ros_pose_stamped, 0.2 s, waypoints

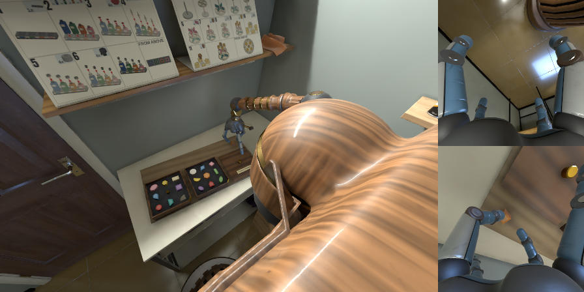R 550 -703 77, 0 1 -100, 49 87 1, 45, tips 0 -32 179, 146 0 158, 0 33 179, -145 0 159. L 89 612 265, 0 0 -100, 0 -100 0, 195, tips 0 110 179, 110 0 179, 0 -110 179, -110 0 179. Base. Head -47 47. Camera 90 -60 855, 46 -50 -73, -73 -68 0
right_pose: {position: {x: 0.5502, y: -0.7025, z: 0.0772}, orientation: {x: -0.251, y: -0.968, z: -0.004, w: 0.003}}
right_gripper: {position: 0.0455}
right_thumb: {thumb_x: 0.0000, thumb_y: -0.0324, thumb_z: 0.1791}
right_index: {index_x: 0.1456, index_y: 0.0000, index_z: 0.1576}
right_middle: {middle_x: 0.0002, middle_y: 0.0327, middle_z: 0.1789}
right_ring: {ring_x: -0.1449, ring_y: 0.0001, ring_z: 0.1586}
left_pose: {position: {x: 0.0892, y: 0.6115, z: 0.2649}, orientation: {x: 1.000, y: 0.000, z: -0.001, w: 0.000}}
left_gripper: {position: 0.1954}
left_thumb: {thumb_x: 0.0000, thumb_y: 0.1098, thumb_z: 0.1788}
left_index: {index_x: 0.1098, index_y: 0.0000, index_z: 0.1788}
left_middle: {middle_x: 0.0000, middle_y: -0.1098, middle_z: 0.1788}
left_ring: {ring_x: -0.1099, ring_y: 0.0000, ring_z: 0.1788}
base: {forward: 0.0000, left: 0.0000, turn_left: 0.000}
head: {pan: -0.819, tilt: 0.821}

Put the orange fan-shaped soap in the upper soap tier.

right_pose: {position: {x: 0.5573, y: -0.7159, z: 0.0676}, orientation: {x: -0.244, y: -0.970, z: 0.000, w: 0.002}}
right_gripper: {position: 0.0461}
right_thumb: {thumb_x: 0.0000, thumb_y: -0.0333, thumb_z: 0.1792}
right_index: {index_x: 0.1457, index_y: 0.0000, index_z: 0.1584}
right_middle: {middle_x: 0.0002, middle_y: 0.0328, middle_z: 0.1788}
right_ring: {ring_x: -0.1466, ring_y: 0.0001, ring_z: 0.1578}
left_pose: {position: {x: 0.0890, y: 0.6116, z: 0.2649}, orientation: {x: 1.000, y: 0.000, z: -0.002, w: 0.000}}
head: {pan: -0.818, tilt: 0.821}
